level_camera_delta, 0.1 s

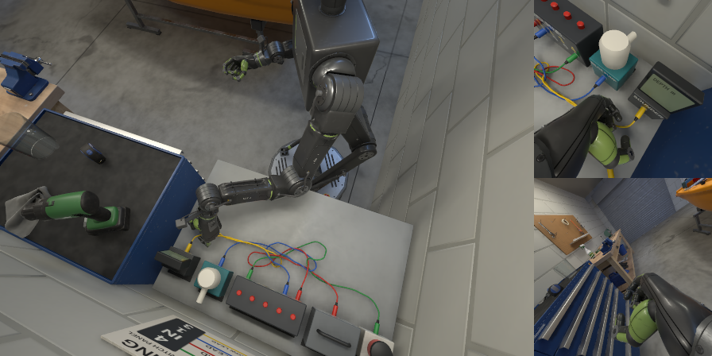R -221 812 803, -61 29 -74, -77 2 64, 15, tips 17 25 107, 17 68 107, 6 44 74, -10 40 66, -21 39 59. L -316 876 162, -69 72 8, -46 -53 71, 15, tips 17 -26 106, 17 -68 107, 6 -43 74, -10 -40 66, -22 -39 59. Base. Camera 954, -7 92 38, 100 7 0

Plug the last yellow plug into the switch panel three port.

R500500500500500500501t500500500i500500500m500500500r500500500l500500500 L502503506494516507501t501501500i500500500m500500499r500500500l501500499
